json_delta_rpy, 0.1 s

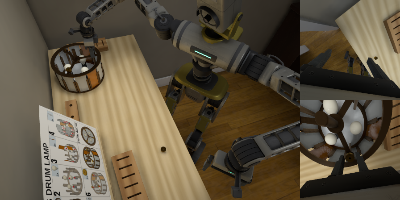R 211 -577 161, 0 0 -100, -72 -69 0, 35. L 460 280 242, 0 0 -100, 13 -99 0, 110. Base. Camera 785 169 969, -50 -30 -81, -56 83 4

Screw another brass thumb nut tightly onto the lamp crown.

{"right": {"grip": 0.00}}
